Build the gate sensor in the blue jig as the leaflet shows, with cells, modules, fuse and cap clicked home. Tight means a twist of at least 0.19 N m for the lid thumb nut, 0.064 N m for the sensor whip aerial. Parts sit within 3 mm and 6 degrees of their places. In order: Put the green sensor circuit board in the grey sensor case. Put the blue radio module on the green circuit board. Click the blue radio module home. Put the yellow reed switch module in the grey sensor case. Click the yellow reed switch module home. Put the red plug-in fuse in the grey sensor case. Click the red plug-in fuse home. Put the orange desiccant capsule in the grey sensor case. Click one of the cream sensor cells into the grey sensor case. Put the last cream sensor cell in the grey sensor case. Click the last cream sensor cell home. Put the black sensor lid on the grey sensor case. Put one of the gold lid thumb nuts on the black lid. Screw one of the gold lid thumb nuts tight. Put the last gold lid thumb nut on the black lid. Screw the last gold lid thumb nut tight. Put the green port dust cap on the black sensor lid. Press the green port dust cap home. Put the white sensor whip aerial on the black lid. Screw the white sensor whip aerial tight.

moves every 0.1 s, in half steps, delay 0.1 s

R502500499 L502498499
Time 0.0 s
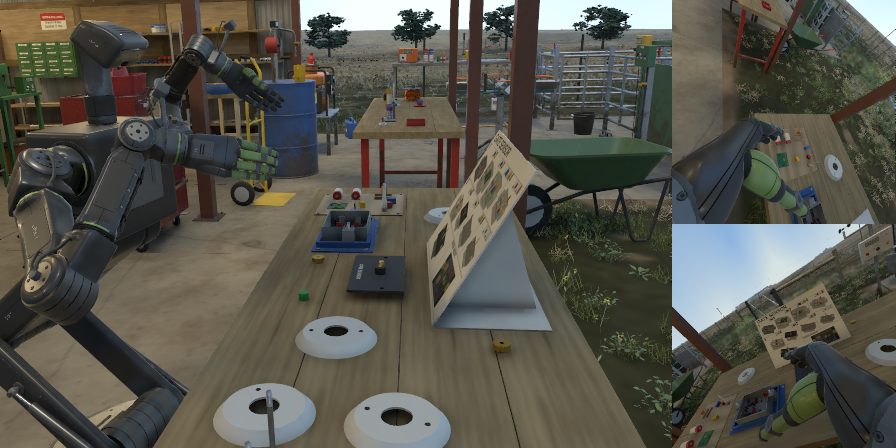C517 R456557548547538580587493451096t515488623i521606624m504606625r487607622l472604602e390594471 L456538673579548462479463410096t515512623i521394624m504394625r487393622l472396602e370547714

R502494499 L502492499
R500480497e500480500 L500480497e500480500
R500464497e497464500 L500464497e500464500
R500454497e499456498 L500454497e500454500
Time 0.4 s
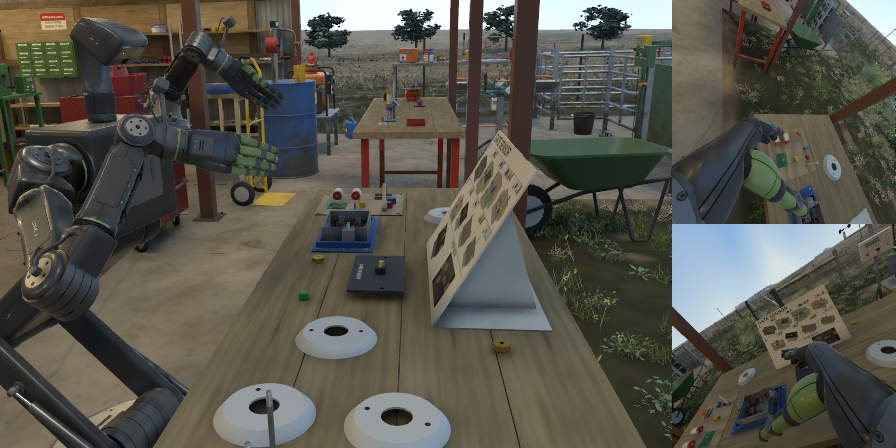C517 R456554548548538580587493451096t515488623i521606624m504606625r487607622l472604602e391593471 L456535673579548462479463410096t515512623i521394624m504394625r487393622l472396602e370545714

R502458499e500458500 L503456498e500456500
R502464499e497464500 L503464498e500462500
R502480499e497478500 L502478499
L500492497
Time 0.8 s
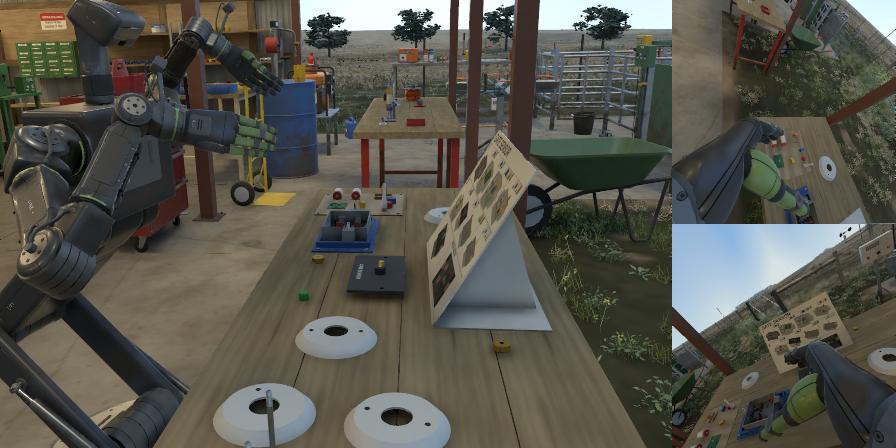C517 R456546548548538580587493451096t515488623i521606624m504606625r487607622l472604602e390583471 L456527673579548462479463410096t515512623i521394624m504394625r487393622l472396602e370535714

hold
hold
hold
hold
B501504503
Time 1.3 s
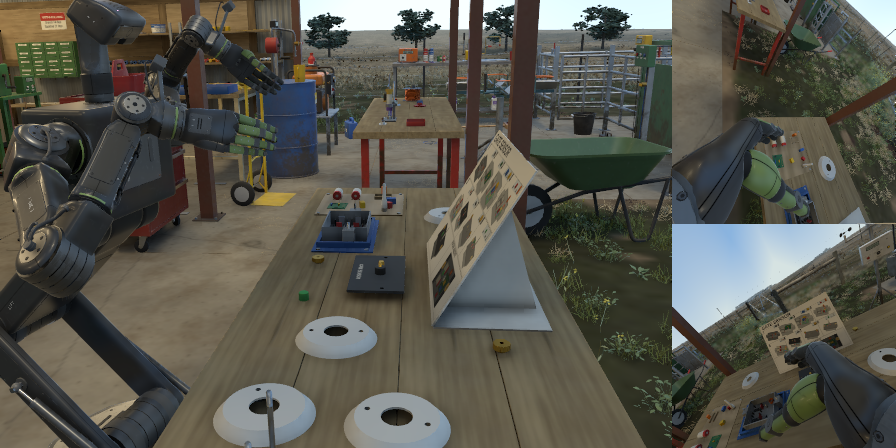C517 R456546548547538580587493451096t515488623i521606624m504606625r487607622l472604602e390583471 L456527673579548462479463410096t515512623i521394624m504394625r487393622l472396602e370535714

B503514511
B507528522
B509541532
B511550539
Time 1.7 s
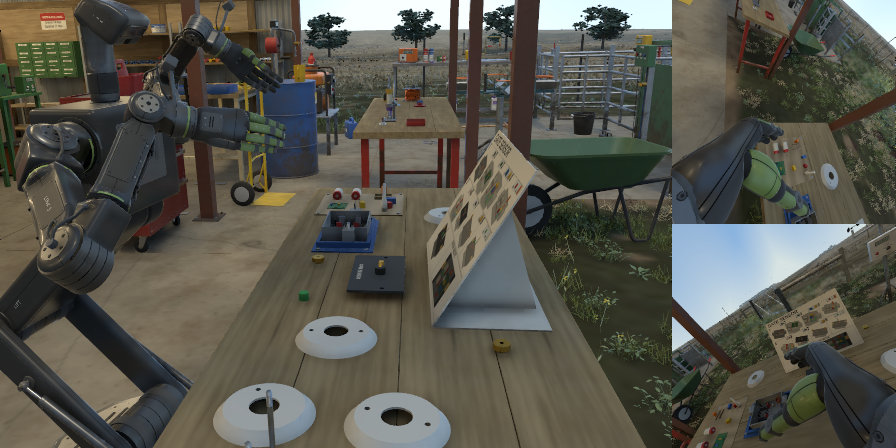C517 R464546562543537582590493456096t515488623i521606624m504606625r487607622l472604602e404583482 L456526686581548467485463408096t515512623i521394624m504394625r487393622l472396602e369535723

R506498508 B511554542
B511554542
B510549538
B509539531
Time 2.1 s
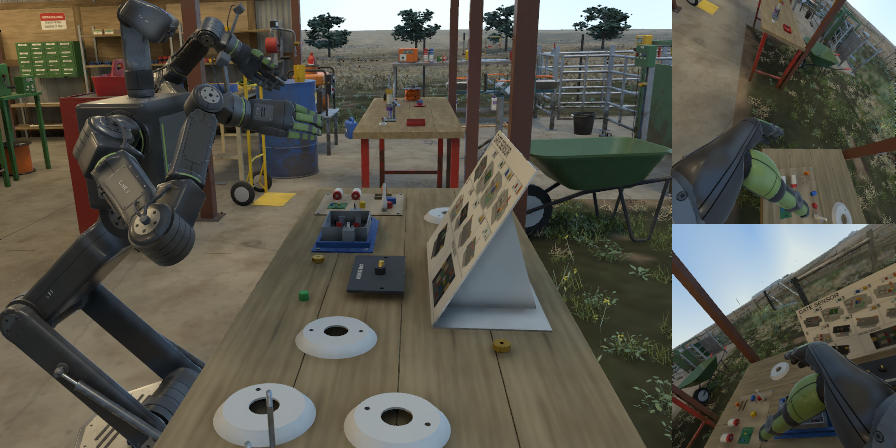C517 R479546597532538587594494468096t515488623i521606624m504606625r487607622l472604602e428583508 L456527719584548477496462407096t515512623i521394624m504394625r487393622l472396602e364535743

B506527522
B503513511
hold
hold
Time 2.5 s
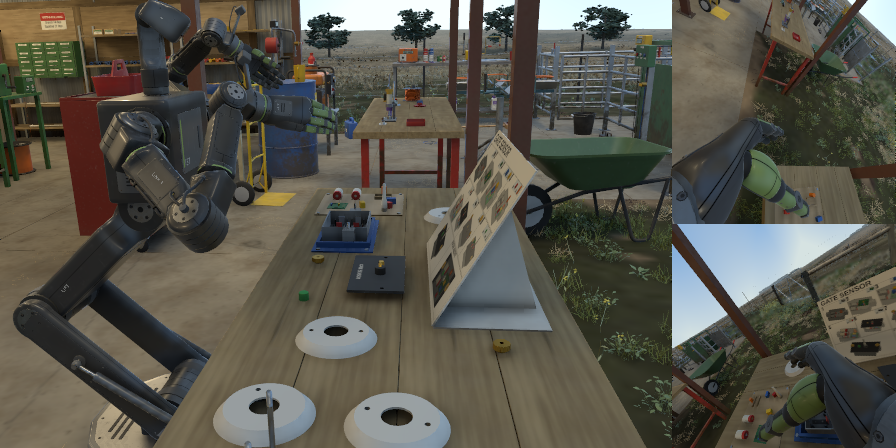C517 R483546607529538588596494472096t515488623i521606624m504606625r487607622l472604602e435583516 L455527728585548480500463407096t515512623i521394624m504394625r487393622l472396602e362534749

hold
hold
hold
hold
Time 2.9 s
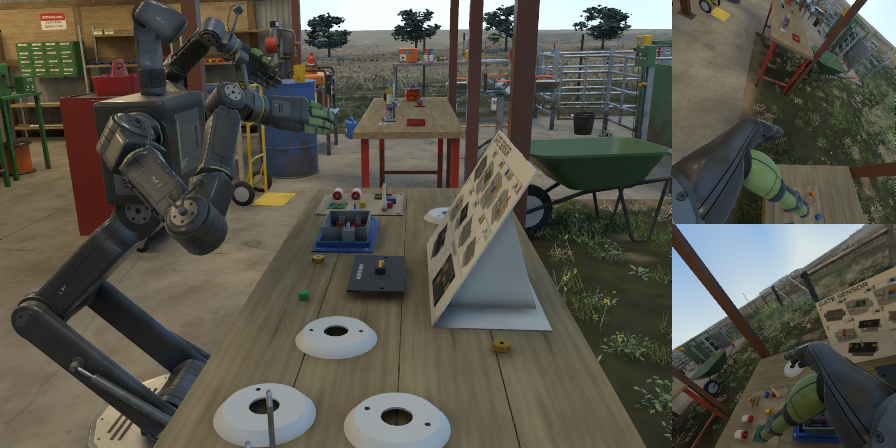C517 R482546606529538588596493472096t515488623i521606624m504606625r487607622l472604602e435583516 L454526728585548480500463407096t515512623i521394624m504394625r487393622l472396602e362535749

hold
hold
hold
Li499500500m500510500r500504501
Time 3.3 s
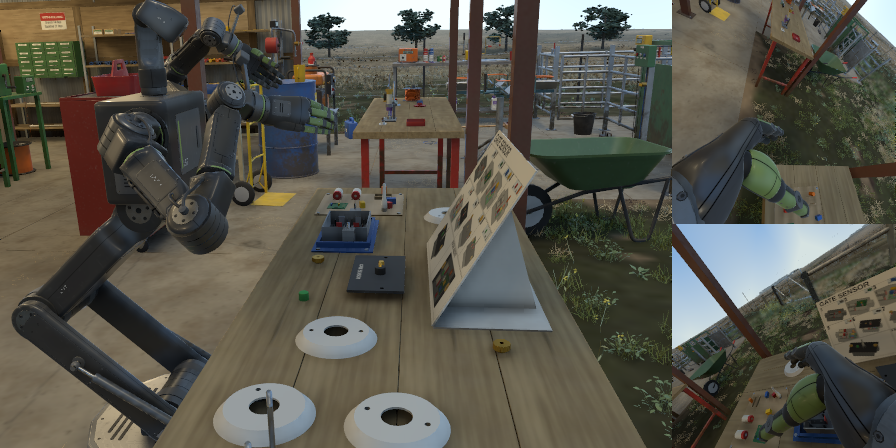C517 R482545607529538588596493472096t515488623i521606624m504606625r487607622l472604602e435583517 L454526728585548480500463407096t515512623i521394624m504394625r487393622l472396602e362535749

Li497500500m500534493r500524499l501512505
Li495500500m501555471r501558481l505543504
Li495500500m502550457r502560455l507563481
Lm502528461r502539451l505551456
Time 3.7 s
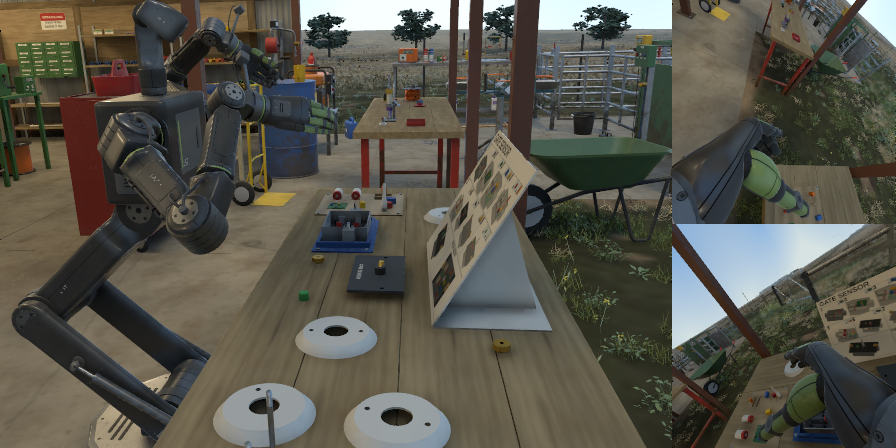C517 R482546607529538588596493472096t515488623i521606624m504606625r487607622l472604602e435583517 L454526728585548480500463407075t515512623i517395624m505448599r488449604l476438606e362535749

Lr502512467l503523457
Lm501503492
Lm500500495l500499491
Lr500499495l500499496
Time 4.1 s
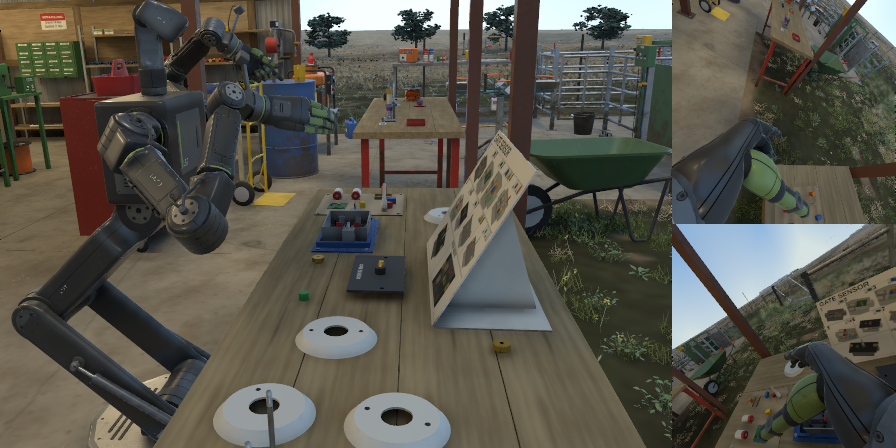C517 R482546607529538588596493472096t515488623i521606624m504606625r487607622l472604602e435583517 L454526728585548480500463407071t515512623i515395624m506457578r490461571l479461563e362535749

Lm500499497
hold
hold
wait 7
Re492478481
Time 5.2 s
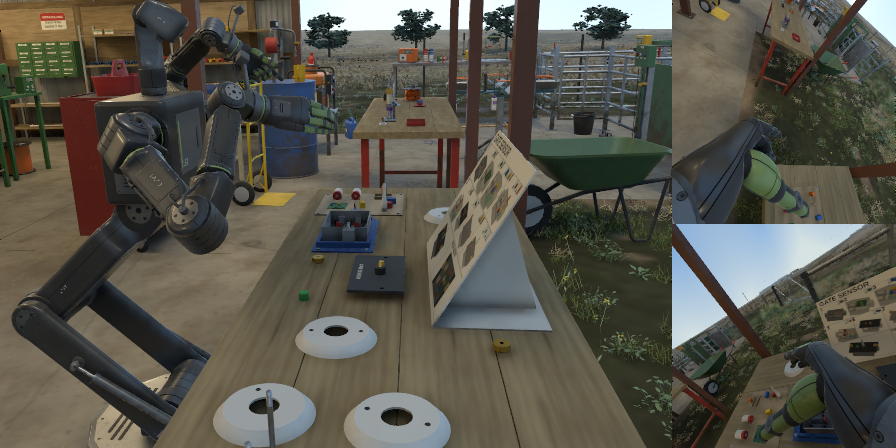C517 R482546607529538588596493472096t515488623i521606624m504606625r487607622l472604602e435583517 L454526728585548480500463407072t515512623i515395624m506456574r490460566l478461560e362535749

Re484458467
Re480450465
R500500497t500502501i500498501m500498500r500498500l500498501e479452468 Lt500498501i500504501
R507516473495500496500t500512501i500488501m500488500r500488500l500491505e451468459 Lt500488502i500517499
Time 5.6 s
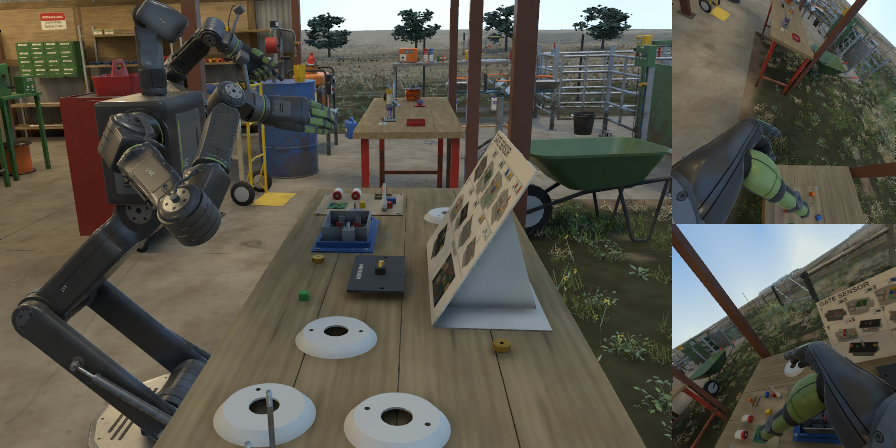C517 R482545607529538588596493472096t515488623i521606624m504606625r487607622l472604602e432573510 L454526728585548480500463407072t515512623i515395624m506456574r490460566l478461560e362535749

R514538438488502494500t500511501l500492504 Lt500488501i500517497
R515548415483502493500t500513500i500488500m500488500r500489500l500493503 Lt500487501i500514493
R510548409479502491500t500508501i500498500m500498500l501496502 Li501513484
R500538408475502489500t500502500i500499500m500499500r500499500l500498501 Li501511487
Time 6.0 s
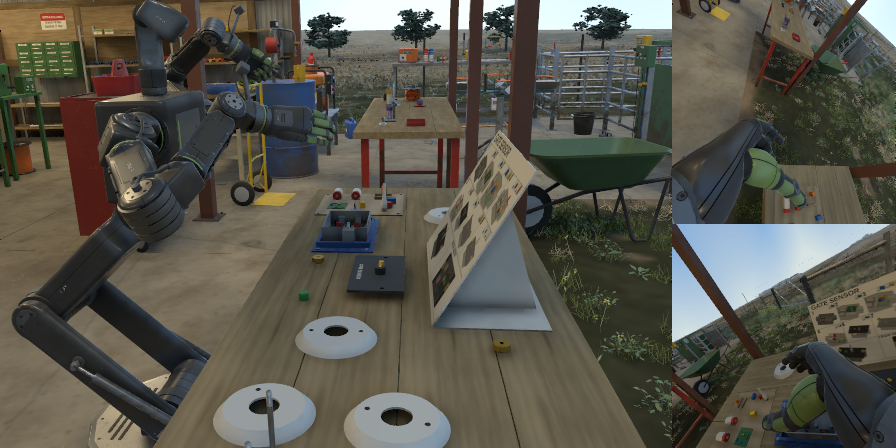C517 R485554593532545584595486472076t515502624i521592625m504593625r488594622l472593608e410569498 L454526728585548480500463407048t515498627i515415619m506456574r490460566l478461560e362535749

R489524409471502487500t500511500i500495500m500497500r500497500l500499500 Lt500499497i501509491
R478514412468504483500t501528497i500484500m500491500 Lt500496493i500502497
R472506417468504483500t500500499i500499500m500499500 Lt500490486i500502499
R466498423467504485500t500491500i500503500m500499500e383396513 Lt500489484
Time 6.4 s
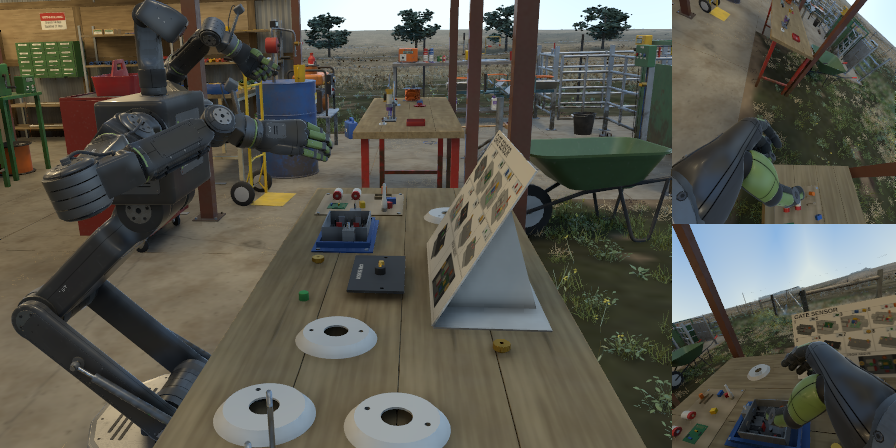C517 R482559576538556573592472474059t515514625i521586626m504590625r488591622l473591608e390557494 L454526728585548480500463407039t516495623i516425608m506456574r490460566l478461560e362535749

R464494427468504486500e390402528 Lt501490487
R464492427469502485500e393408540 Lt500496500i501505499r500500499l500500499
R463494428468502486500i500501500e403412553 Lt499504503i500501500l501500500
R463492428467504485500t500499500e413420561 Lt500496498i500503500
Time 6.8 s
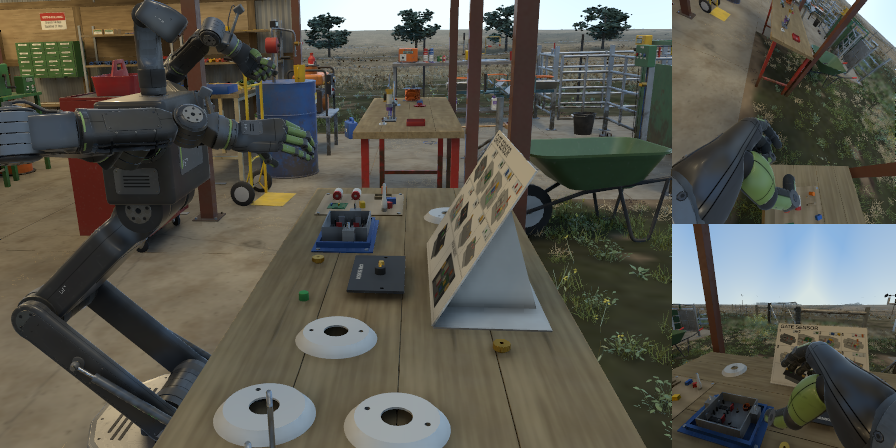C517 R474558557548568555587454482069t515505625i521589626m504589625r488590622l473591608e360531502 L454526728585548480500463407025t516482610i517428607m506456574r490460566l478461559e362535749

R464494430468504483500e426432561 Lt502484491i502510496m500500497r500500498l500500498
R464494430469502485500e434446563 Lt503474488i504519492r500500497l500500497
R464494430468502486500e443460558 Lt500503499i499495501m500500501r500500501l500500501
R464494427467504485500e449474552 Lt499510503r500500502l500500502
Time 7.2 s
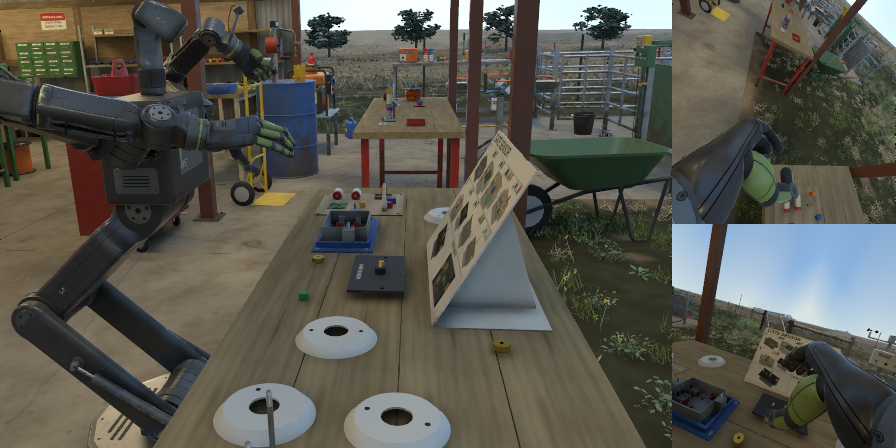C517 R466557543557573539581442491070t515505625i521589626m504589625r488590622l473591608e349521512 L454526728585548480500463407007t517469603i519438603m506456572r490460564l479461558e362535749

R464494427468504483500e454488546 Li497486505l500500502
R464494427469504485500e457498539
R464496430468504486500e462506533
R476498450477502489500
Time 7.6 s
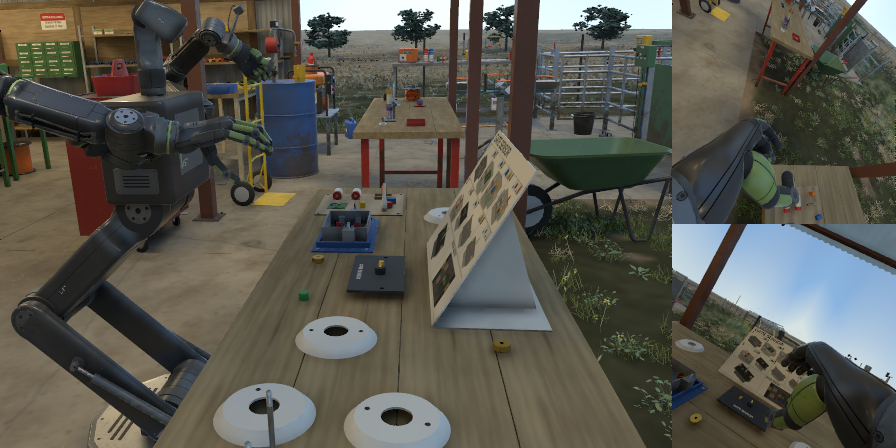C517 R458556526566572519573432504070t515505625i521589626m504589625r488590622l473591608e339518521 L454526728585548480500463407022t516479606i517427608m506456575r490460566l479461560e362535749

R492498479
R500500497498500501500
hold
hold
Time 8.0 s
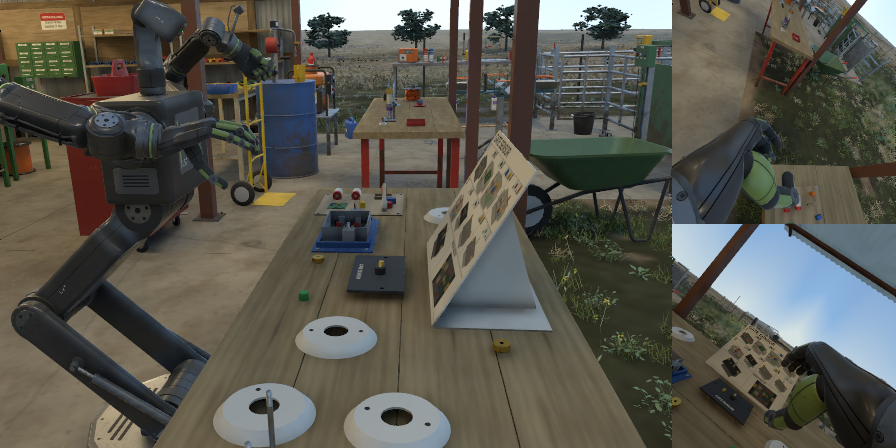C517 R455556519570571511570429511070t515505625i521589626m504589625r488590622l473591608e335519524 L454526728585548480500463407023t516479606i517427608m506456575r490460566l479461560e362535749

R503498500
hold
L503498500
hold
hold
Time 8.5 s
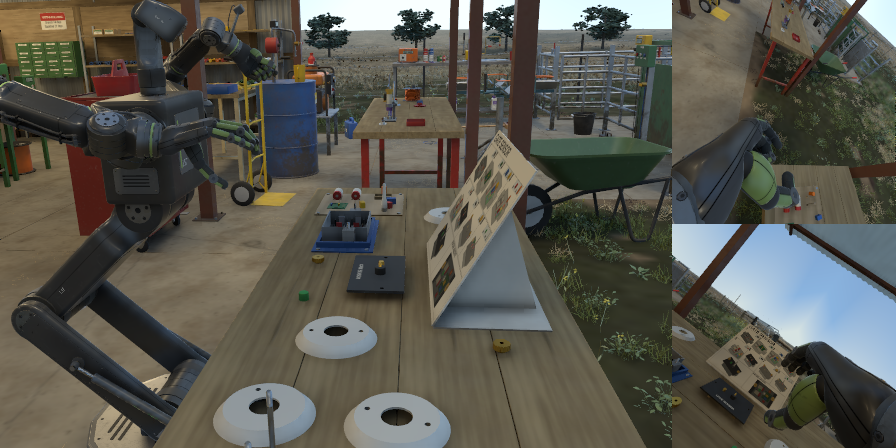C517 R455555519570571511570429511070t515505625i521589626m504589625r488590622l473591608e336518524 L454526728585548480500463407023t516479606i517427608m506456575r490460566l479461560e362535749

hold
L506500498
L512502496504504502500
L520504493509512506500
L530506490517520510500e532500517
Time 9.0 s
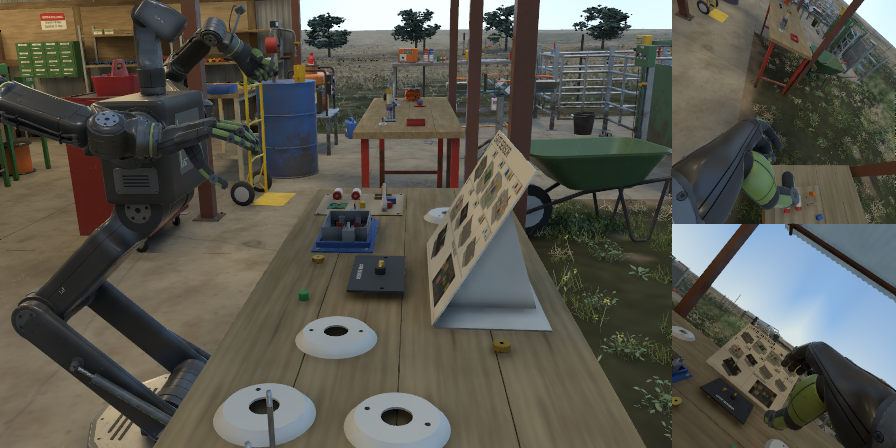C517 R455555519570571511570429511070t515505625i521589626m504589625r488590622l473591608e336518524 L456527727584550479498465406023t516479606i517427608m506456575r490460566l479461560e363534749

L542510487522524514500e548498525
L553518481526530516500e560498525
L560526477532538517500e568504525
L564530473535544517500e578510525
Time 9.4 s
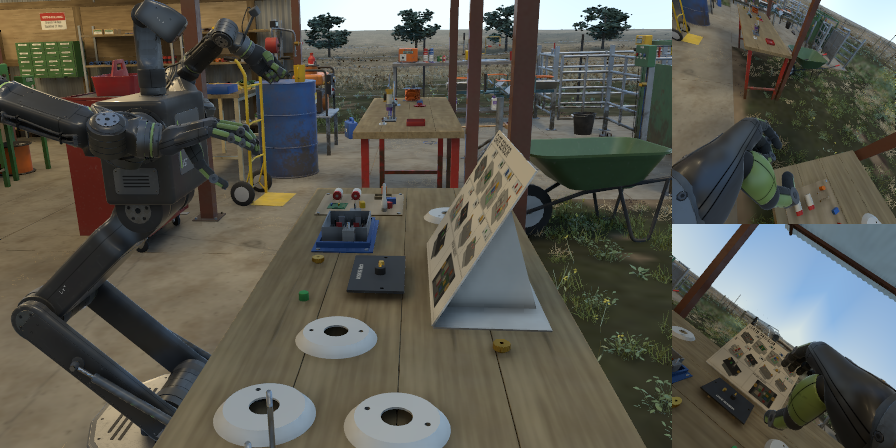C517 R455556519570571511570429511070t515505625i521589626m504589625r488590622l473591608e336519524 L464530724573562473481480404023t516479606i517427608m506456575r490460566l479461560e373533754

L568538468536548519500e591516523
L572548463538550519500e597524521
L572558460539552516500e598538516
L570566457537554517500e599548510
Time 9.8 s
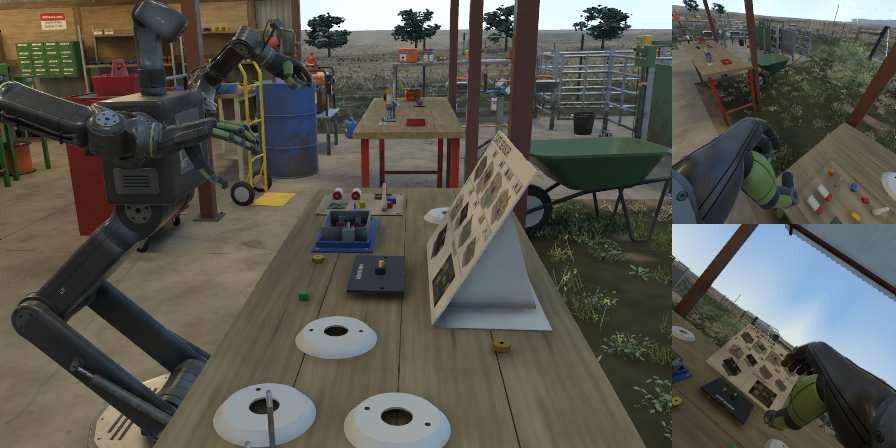C517 R455555519570571511570429511070t515505625i521589626m504589625r488590622l473591608e335518524 L480542716549582470444503417023t516479606i517427608m506456575r490460566l479461560e398539760

L566574455536556516500e596560502
L562580455535556514500
L554584456533554511500e579582487
L547590456530550510500e568586481
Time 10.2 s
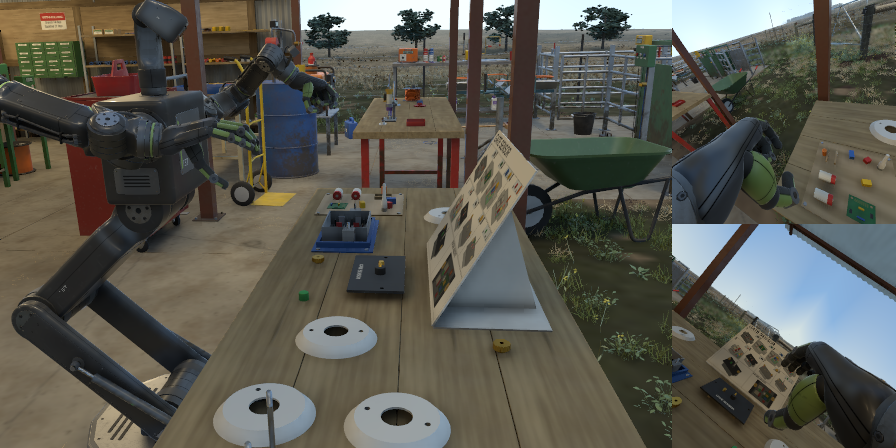C517 R455555519570571511570429511070t515505625i521589626m504589625r488590622l473591608e335518524 L491558708529593476417512445023t516479606i517427608m506456575r490460566l479461560e413550760

L538590457529546509500e555590477
L531588461525544507500e542592469
L523588464522540506500e533594464
L517582468519534506500e521588465
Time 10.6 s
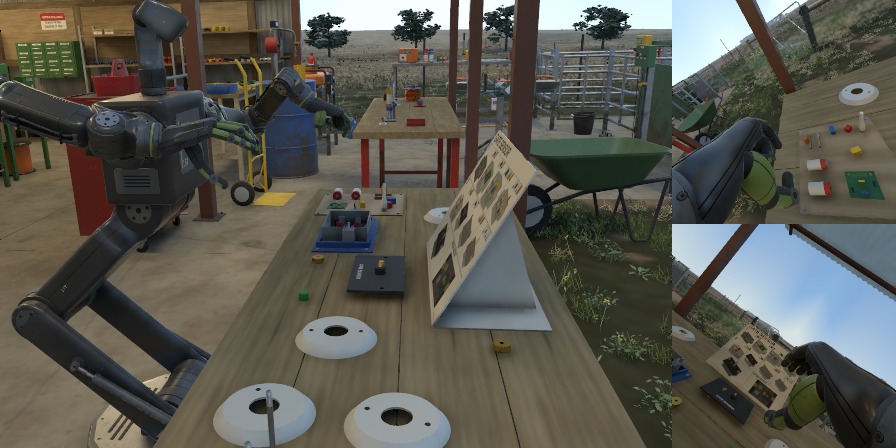C517 R455556519570571511570429511070t515505625i521589626m504589625r488590622l473591608e335518524 L499580698515598488402513484023t516479606i517427608m506456575r490460566l479461560e428574753

L510574470516530505500e513576466
L507564475512526503500e502566469
L503554480511520502500e498558470
L501544484510516503500e498548474
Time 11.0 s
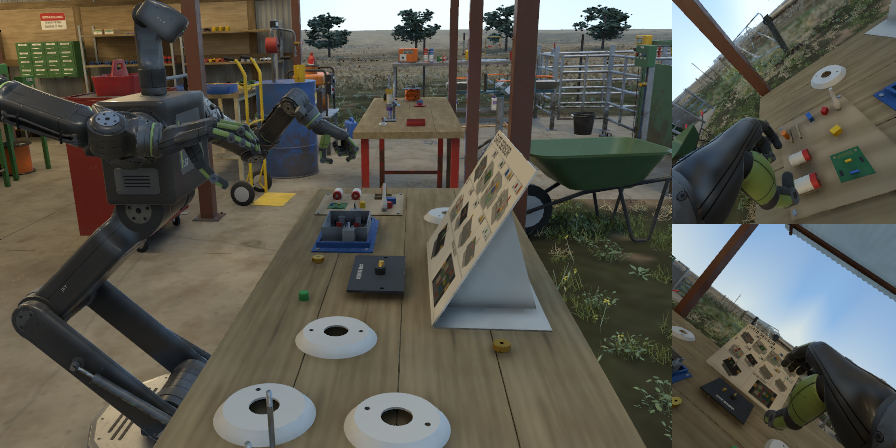C517 R455556519570571511570429511070t515505625i521589626m504589625r488590622l473591608e335518524 L500595693510599496401510505023t516479606i517427608m506456575r490460566l479461560e429589746

L501532487507512503500e498534480
L501520494e496520488
L502508499501502502500
hold
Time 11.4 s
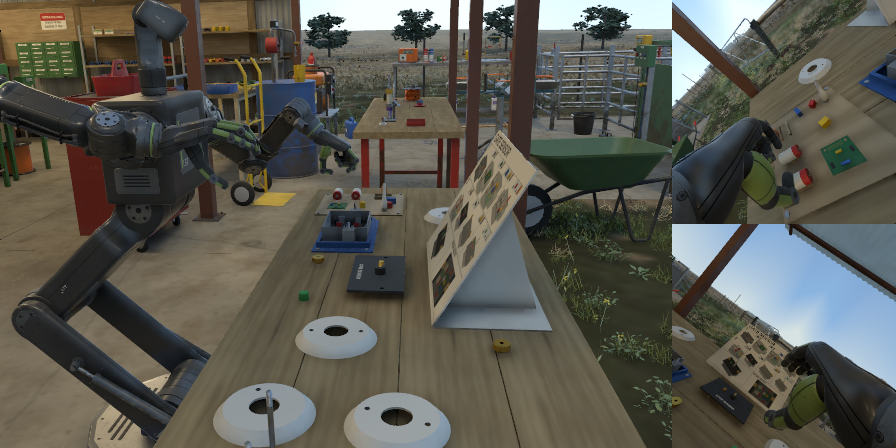C517 R455556519570571511570429511070t515505625i521589626m504589625r488590622l473591608e335518524 L500600692508600499401508511023t516479606i517427608m506456575r490460566l479461560e429594743

hold
hold
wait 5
L501518474502500506500t501489500i501511500
L502536452502500513500t501493498i501507498m500500499r500500499l500500499
